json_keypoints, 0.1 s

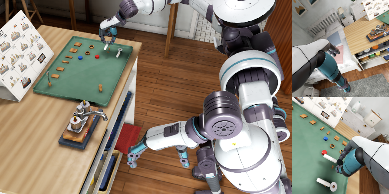R 756 -354 923, 0 -1 -100, 99 -16 0, 11, tips 22 37 153, 23 80 155, 8 56 79. L 451 678 1229, 1 0 -100, -100 0 -1, 119, tips 21 14 152, 30 -130 154, 6 -130 154. Camera 505 1171 1927, 0 -73 -68, -100 -6 6
{"right": {"points": [756.5, -353.1, 1042.6, 741.2, -351.4, 922.6, 771.7, -356.2, 922.6], "thumb": [21.6, 36.9, 153.1], "index": [23.5, 80.5, 154.7], "middle": [8.5, 55.7, 79.0]}, "left": {"points": [449.9, 678.7, 1349.0, 381.1, 678.4, 1228.6, 520.1, 678.5, 1229.4], "thumb": [21.4, 13.5, 151.9], "index": [29.9, -129.6, 153.6], "middle": [5.8, -130.1, 154.5]}}

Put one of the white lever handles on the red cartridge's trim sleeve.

{"right": {"points": [760.1, -307.8, 1068.5, 749.8, -307.1, 948.6, 769.6, -310.2, 948.5], "thumb": [23.5, 52.9, 149.0], "index": [25.6, 65.0, 150.5], "middle": [8.5, 55.2, 79.1]}, "left": {"points": [450.3, 679.4, 1348.5, 381.5, 679.2, 1228.1, 520.5, 679.0, 1228.9]}}
